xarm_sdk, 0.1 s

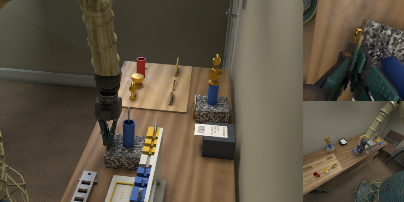R 520 -363 70, 0 -1 -100, 90 -44 0, 3. Camera 192 -1682 940, 30 83 -47, 95 -32 4
arm.set_servo_cartesian([519.5, -363.3, 69.6, 179.7, 0.4, 64.2])
arm.set_gripper_position(25)

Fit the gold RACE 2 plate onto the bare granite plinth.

arm.set_servo_cartesian([519.5, -362.8, 64.3, 179.7, 0.4, 64.2])
arm.set_gripper_position(3)
